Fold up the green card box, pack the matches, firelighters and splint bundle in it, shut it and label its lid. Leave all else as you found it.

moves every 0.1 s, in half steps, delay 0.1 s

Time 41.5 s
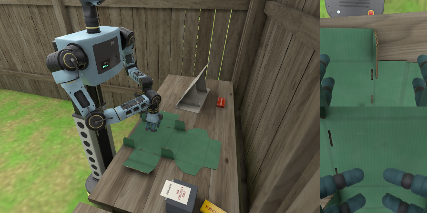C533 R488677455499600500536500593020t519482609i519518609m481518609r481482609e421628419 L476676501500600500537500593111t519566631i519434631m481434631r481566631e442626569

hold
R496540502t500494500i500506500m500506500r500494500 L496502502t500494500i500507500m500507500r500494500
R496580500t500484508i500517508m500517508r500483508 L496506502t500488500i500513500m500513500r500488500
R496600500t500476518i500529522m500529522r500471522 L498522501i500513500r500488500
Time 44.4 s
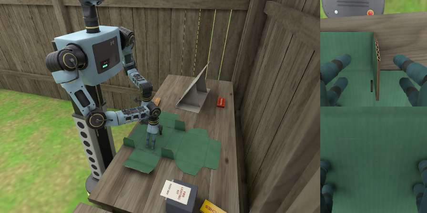C533 R487697456500600500536500593112t519433631i519568631m481567631r481433631e420629422 L475686501500600500537499593050t519531632i519464632m481454631r481546631e441626569

Rm500498501 Lt500475492i500515498
Lt500478492i500515497
Rt500505502i500498500m500497501 Lt500482493i500515496
Ri500498501 Lt500484493i500514496
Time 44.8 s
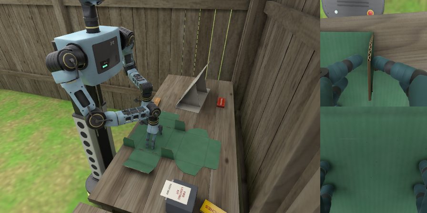C533 R487697456500600500536500593112t519433630i519568630m481568631r481433630e420629422 L475686501500600500537499593011t519506625i519478630m481454631r481546631e441626569

Ri500497501r500499500 Lt500485492i500514495
Rt499505503 Lt500484491i500514495
Rt499506503i500497502m500496502 Lt500484488i500514494
Ri500497502r500500501 Lt500483486
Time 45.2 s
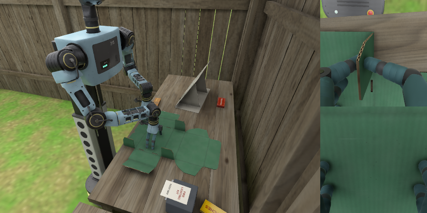C533 R487697456500600500536500593112t518433631i519568630m481567630r481432630e420629422 L475686501500600500537500593000t519494622i519481630m481454631r481546631e441626569

Lt500482482
Ri500496502m500496502r500501501 Lt500483481
Lt500484480
Rt500506502
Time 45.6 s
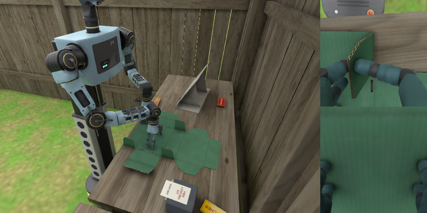C533 R487697456500600500536500593112t518433631i519568631m481567631r481433631e420629422 L475687501500600500537500593000t519484613i519475631m481454631r481546631e441626569

Rt500507502i500495501m500495501 L504498498
Rr500502500 L515490494
L526482489
Ri500495502m500495502 L537478484
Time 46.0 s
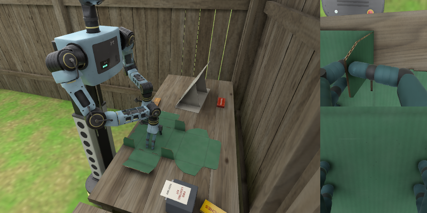C533 R487697456500600500536500593112t518433631i519567630m481567630r481433631e420629422 L476686501500600500537500593000t519481609i519473631m481454631r481546631e441627569

Rt500507503r500502501 L542478482
Ri500494503m500494503 L548480479
Rr500503502 L550486479t500506510
L551490478t500507511
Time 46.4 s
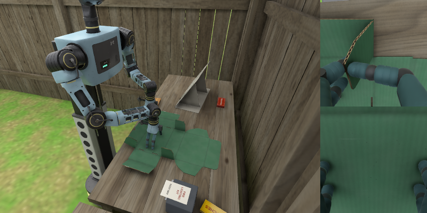C533 R487697456500600500536500593112t518433631i519567631m481567631r481433630e420629422 L482683499500600501537499593000t519480607i519472631m481454631r481546631e445628566

Ri500493503 L553496477t500508512
L551504478t500508510
Rr500503501 L552512480t500502505
Rm500493502r500504501 L550518481t500495499
